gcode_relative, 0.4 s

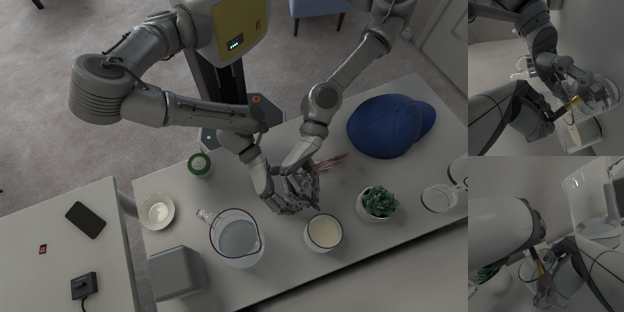R 624 -261 55, 68 53 -51, 61 -79 0, 70, tips 12 9 134, 25 94 135, 6 95 135, -11 92 131. L 666 -276 124, 82 -30 -48, 33 94 -3, 8, tips 16 -36 134, 26 -60 136, 7 -61 135, -11 -46 60. Camera 740 -468 773, -39 19 -90, 65 75 -13

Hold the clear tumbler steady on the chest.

T1 G91 G1 X0.0 Y0.0 Z0.0 A0.0 B0.0 C0.0 S55.3
T1 M100 (thumb) 1.0 -0.1 0.2
T2 G91 G1 X0.0 Y0.1 Z-1.3 A0.0 B0.0 C0.0 S0.0
